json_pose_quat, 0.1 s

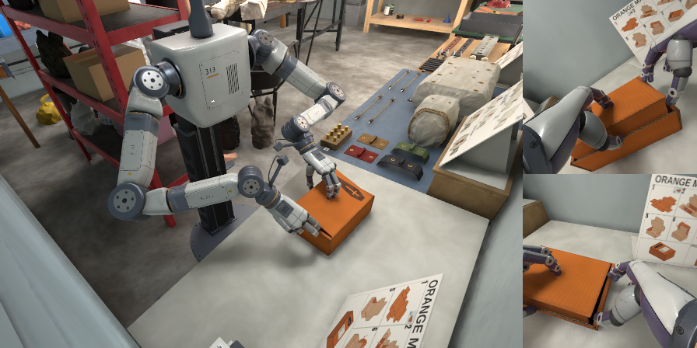R 552 -79 874, -1 50 -87, 100 -5 -4, 75, tips 17 2 124, 24 92 125, 6 92 125, -10 40 65, -21 39 59. L 522 44 887, 26 -14 -95, -96 0 -27, 61, tips 15 -9 124, 24 -82 125, 7 -88 125, -9 -40 63, -21 -39 56. Base. Camera 901 -547 1555, -57 51 -65, 70 72 -5
{"right": {"position": [0.552, -0.079, 0.874], "rotation": [0.193, -0.703, -0.662, -0.173], "gripper": 0.075, "thumb": [0.017, 0.002, 0.124], "index": [0.024, 0.092, 0.125], "middle": [0.006, 0.092, 0.125], "ring": [-0.010, 0.040, 0.065], "little": [-0.021, 0.039, 0.059]}, "left": {"position": [0.522, 0.044, 0.887], "rotation": [0.045, -0.693, 0.705, -0.144], "gripper": 0.061, "thumb": [0.015, -0.009, 0.124], "index": [0.024, -0.082, 0.125], "middle": [0.007, -0.088, 0.125], "ring": [-0.009, -0.040, 0.063], "little": [-0.021, -0.039, 0.056]}, "base": [0.000, 0.000, 0.000]}

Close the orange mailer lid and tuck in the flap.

{"right": {"position": [0.552, -0.093, 0.901], "rotation": [0.191, -0.708, -0.657, -0.175], "gripper": 0.080, "thumb": [0.015, -0.001, 0.124], "index": [0.024, 0.094, 0.125], "middle": [0.006, 0.095, 0.125], "ring": [-0.010, 0.041, 0.065]}, "left": {"position": [0.506, 0.044, 0.873], "rotation": [0.012, -0.699, 0.706, -0.111], "gripper": 0.068, "thumb": [0.014, -0.004, 0.124], "index": [0.023, -0.085, 0.125], "middle": [0.007, -0.090, 0.125]}}
